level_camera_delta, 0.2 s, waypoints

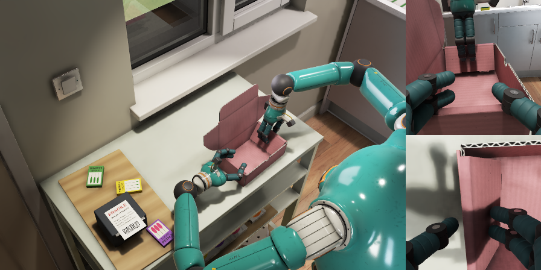R 270 1189 1058, -4 100 -4, -72 -6 -69, 33, tips 0 -25 146, 12 26 147, -12 24 146. L 140 1160 916, 71 18 68, 66 13 -74, 40, tips 0 29 146, 12 -28 146, -12 -28 146. Base. Camera 1242, 2 75 66, 100 -2 0

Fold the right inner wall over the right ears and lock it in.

R494522500513499485499t500500500i500498500m500500500 L499510499499502499501t500501499i500500500m500501500 B500500500
